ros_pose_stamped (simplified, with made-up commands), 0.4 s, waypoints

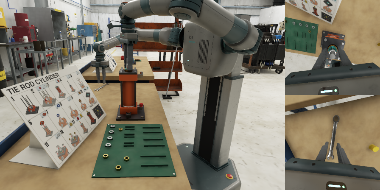R 483 -627 45, 0 0 -100, -66 76 0, 34. L 523 -93 253, 0 0 -100, -17 -98 0, 44. Base. Camera 962 745 430, -50 -80 -33, -85 53 1
right_pose: {position: {x: 0.4834, y: -0.6269, z: 0.0445}, orientation: {x: -0.350, y: 0.937, z: 0.002, w: 0.000}}
right_gripper: {position: 0.0340}
left_pose: {position: {x: 0.5234, y: -0.0930, z: 0.2529}, orientation: {x: 0.996, y: -0.087, z: 0.001, w: 0.000}}
left_gripper: {position: 0.0440}
base: {forward: 0.0000, left: 0.0000, turn_left: 0.000}

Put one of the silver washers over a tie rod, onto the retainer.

right_pose: {position: {x: 0.4833, y: -0.6270, z: 0.0448}, orientation: {x: -0.350, y: 0.937, z: 0.002, w: 0.001}}
left_pose: {position: {x: 0.5337, y: -0.0846, z: 0.3203}, orientation: {x: 0.995, y: -0.095, z: 0.000, w: -0.001}}
left_gripper: {position: 0.0330}
